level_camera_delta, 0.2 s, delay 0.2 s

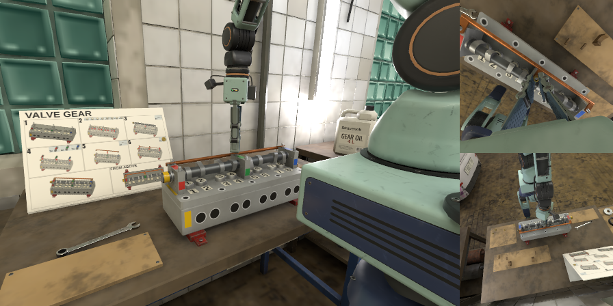R 19 154 651, 0 100 0, 14 0 99, 12. Base. Camera 1159, 1 27 96, 100 -2 0

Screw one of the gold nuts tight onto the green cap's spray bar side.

R500501500500608500495
